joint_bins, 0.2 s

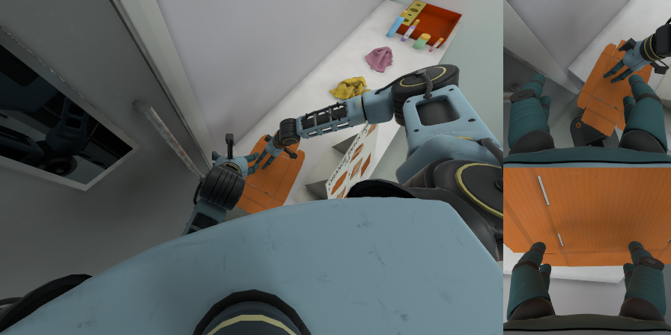R joints 76 49 -123 101 56 -36 -59, 436 -198 52, 22 17 -96, -66 75 -2, 112, tips 19 -66 131, 19 66 131, -19 66 131, -19 -66 131. L joints -6 1 -57 131 -27 -92 116, 348 -40 246, 61 -20 -77, -32 -95 0, 112, tips 19 66 131, 19 -66 131, -19 -65 131, -19 66 131. Torso joints 841. Base. Head -17 66. Camera 110 -19 717, 39 -12 -91, -30 -95 0

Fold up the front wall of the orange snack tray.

130 127 125 128 128 129 129 255 128 128 128 128 128 128 128 128 128 128 128 128 128 128 128 128 128 128 128 255 128 128 128 128 128 128 128 128 128 128 128 128 128 128 128 128 128 128
